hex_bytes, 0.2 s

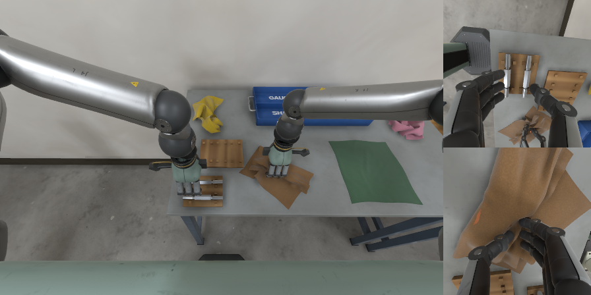R 198 644 352, 0 100 -7, 1 -7 -100, 8, tips 0 -14 145, 23 12 146, 0 12 147, -23 11 147. L -93 548 263, 0 100 7, -1 -7 100, 43, tips 0 31 145, 23 -30 147, 0 -30 147, -23 -30 147. Base. Head 0 54. Camera 668, 0 81 58, 100 0 0

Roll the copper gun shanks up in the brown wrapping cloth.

8017B980B800800800EA580080D806800800800800800800800800800800800800800800800A83800800800800800800800800800800800800800800800800800
